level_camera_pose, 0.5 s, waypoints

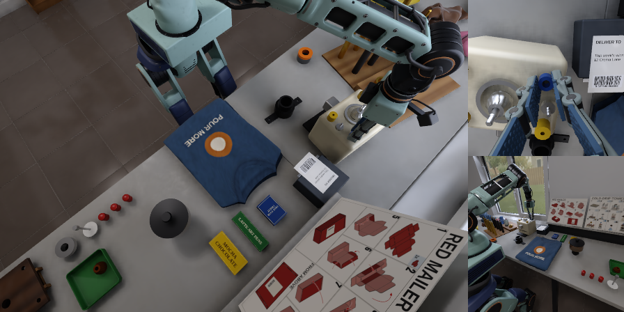R 319 580 290, 1 100 -1, -53 -1 -85, 19. Base. Camera 759, -4 93 36, 100 4 0
R580645322501600499447499415019 B500500500

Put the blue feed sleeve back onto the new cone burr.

R584630332501600499447499415013
